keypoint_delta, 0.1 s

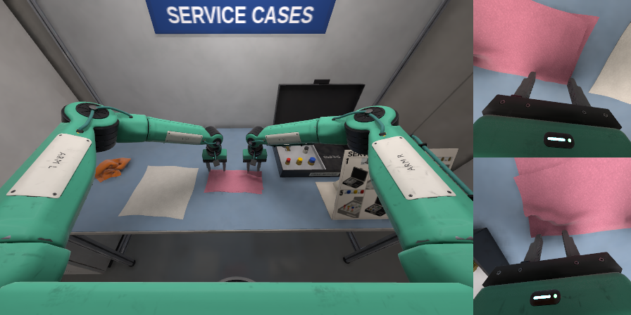R 86 630 526, 1 100 -1, -100 1 -1, 40. L -102 623 520, 0 100 1, -100 0 -3, 65. Base. Head 0 46. Camera 661, 0 72 69, 100 0 0

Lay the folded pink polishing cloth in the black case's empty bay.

R499472495504500502495500502 L491466494
